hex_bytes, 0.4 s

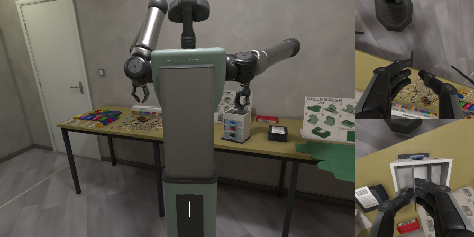R 417 423 1427, -9 99 7, -79 -11 60, 0, tips 0 -8 144, 23 7 146, 0 6 146, -23 6 146. L -250 324 1350, -1 100 1, -100 -1 9, 15, tips 0 17 144, 23 -15 146, 0 -16 146, -23 -15 146. Base. Camera 659, -1 32 95, 100 4 0

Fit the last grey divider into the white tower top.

7FC81382C800800800FFF800800800800800800800800800800800800800800800800800800DF9800800800800800800800800800800800800800800800
